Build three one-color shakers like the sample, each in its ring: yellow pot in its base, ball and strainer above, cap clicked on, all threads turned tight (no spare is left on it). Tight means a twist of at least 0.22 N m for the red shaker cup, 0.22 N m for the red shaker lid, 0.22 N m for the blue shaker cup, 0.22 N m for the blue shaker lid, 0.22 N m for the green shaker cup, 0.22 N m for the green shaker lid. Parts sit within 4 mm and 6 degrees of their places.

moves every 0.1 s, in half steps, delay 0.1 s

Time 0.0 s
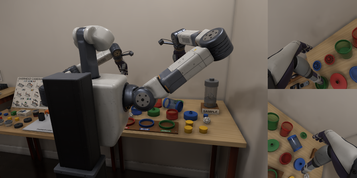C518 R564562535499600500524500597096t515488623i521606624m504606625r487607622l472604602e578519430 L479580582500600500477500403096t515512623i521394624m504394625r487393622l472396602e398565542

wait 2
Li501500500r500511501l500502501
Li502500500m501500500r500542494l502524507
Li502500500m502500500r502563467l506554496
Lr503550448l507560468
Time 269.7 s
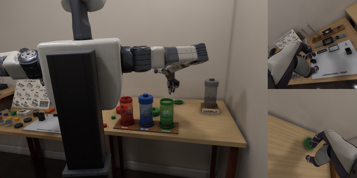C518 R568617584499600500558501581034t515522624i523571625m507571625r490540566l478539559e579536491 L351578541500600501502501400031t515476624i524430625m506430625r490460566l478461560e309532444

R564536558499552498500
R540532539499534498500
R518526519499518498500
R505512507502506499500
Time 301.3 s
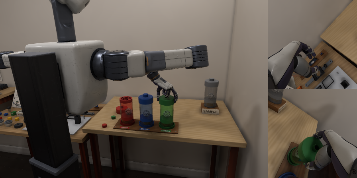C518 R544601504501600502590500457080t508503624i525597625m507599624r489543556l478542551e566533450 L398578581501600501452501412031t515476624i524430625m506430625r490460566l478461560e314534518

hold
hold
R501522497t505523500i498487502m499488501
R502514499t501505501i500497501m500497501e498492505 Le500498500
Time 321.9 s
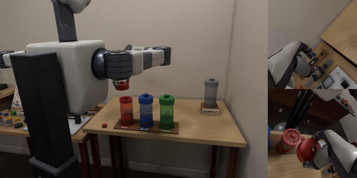C518 R478584538500600501434500425080t515502624i524596625m506597625r490542556l478542551e535535490 L399578581500600501452501412031t515476624i524430625m506430625r490460566l478461560e314533518

R512500453499410498500e480462514 Le500500500
R512502453499410498500e479438512
R514500450497410499500e481428507
R512500451497412499500e488452502
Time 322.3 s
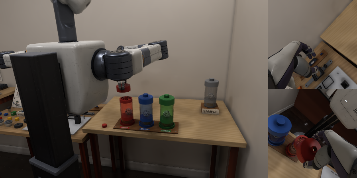C518 R481585528500600501491501400080t515502624i524596625m506597625r490542556l478542551e531529493 L399578581500600501452501412031t515476624i524430625m506430625r490460566l478461560e314534518

R511504455499418498500e491456499
R510514462499430498500e493466498
R509520471498446501500e496480500
R505524483498470501500
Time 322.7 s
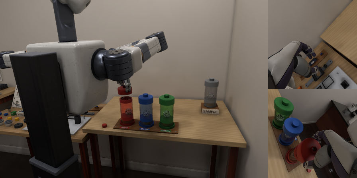C518 R483586519500600500543500410080t515502624i524596625m506597625r490542556l478542551e529519493 L399578581500600501452501412031t515476624i524430625m506430625r490460566l478461560e314534518

R502520495500486500500
R500512500
R500504500
hold
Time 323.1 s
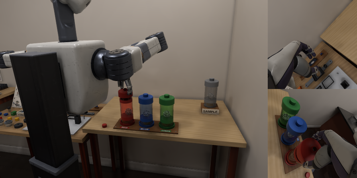C518 R483590518500600500552500415080t515502624i524596625m506597625r490542556l478542551e529519493 L399578581500600501452501412031t515476624i524430625m506430625r490460566l478461560e314533518

hold
R501508502
R501518502
R499530503
R499538503
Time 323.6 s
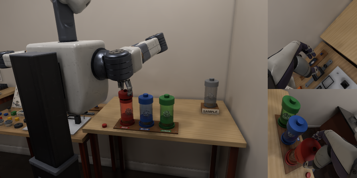C518 R484592518500600500552500415080t515502624i524596625m506597625r490542556l478542551e529521493 L399578581500600501452501412031t515476624i524430625m506430625r490460566l478461560e314533518

R501532502
R500522500
hold
hold
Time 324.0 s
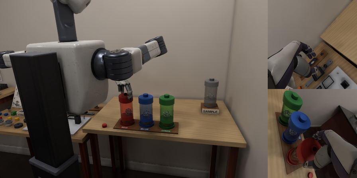C518 R484597519500600500552500415080t516502624i524596625m506597625r490542556l478542551e529525494 L399578581500600501452501412031t515476624i524430625m506430625r490460566l478461560e314533518

hold
hold
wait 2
R500504500e509528497
Re513550495
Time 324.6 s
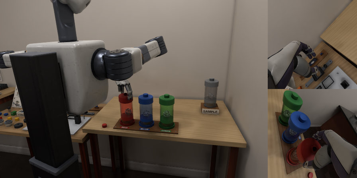C518 R483597518500600501552500415080t516502624i524596625m506597625r490542556l478542551e529525494 L399578581500600501452501412031t515476624i524430625m506430625r490460566l478461560e314533518

Re513560495 Le500500500
hold
hold
hold
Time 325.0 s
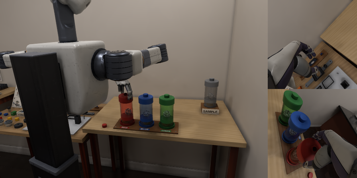C518 R484597519500600500552500415080t516502624i524596625m506597625r490542556l478542551e531533493 L399577581501600501452501412031t515476624i524430625m506430625r490460566l478461560e314534518

hold
hold
R500508500
R500514500500508500500e500502500
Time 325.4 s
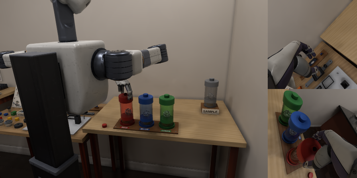C518 R484597519500600500552500415080t516502624i524596625m506597625r490542556l478542551e531533493 L399578581500600501452501412031t515476624i524430625m506430625r490460566l478461560e314534518

R502514499500548500500e511506494
R502514499498590501500e529516481
R504514499499614503500e546526468
R504514499501620502500e560524454
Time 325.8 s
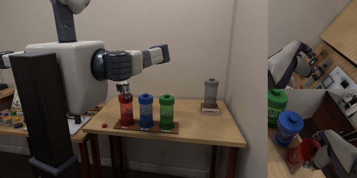C518 R484598518501600500515500401080t516502624i524596625m506597625r490542556l478542551e533534491 L399578581501600501452501412031t515476624i524430625m506430625r490460566l478461560e314534518

R503512497501622502500e568520443
R501512497501622502500e571522433
R499512498501624502500e575516421
R501512497501622502500e571506416
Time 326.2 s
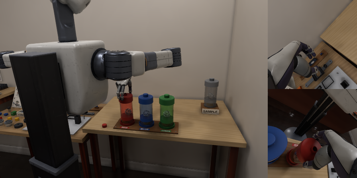C518 R484598518501600500436501423080t516502624i524596625m506597625r490542556l478542551e546537481 L399577581501600501452501412031t515476624i524430625m506430625r490460566l478461560e314534518

R501512497501622502500e564498414
R499512498500622500500e559486412
R499512498501612502500e548480421
R499512498501600502500e533472439
